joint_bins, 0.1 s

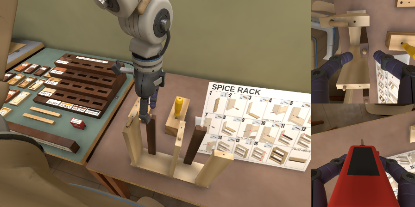R joints 127 39 -104 121 -84 28 80, 330 -262 294, 0 0 -100, 0 100 0, 34, tips 0 -27 145, 0 24 146. L joints 133 27 -109 126 -68 31 24, 304 189 294, 0 0 -100, 97 26 0, 33, tips 0 25 146, 0 -24 147. Torso joints 529. Base. Camera 87 40 617, 57 35 -74, 52 -86 0

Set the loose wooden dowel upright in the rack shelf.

128 128 128 128 128 128 128 39 128 128 128 128 128 128 131 129 130 127 126 133 130 67 128 128 128 128 128 128 128 128 128 128
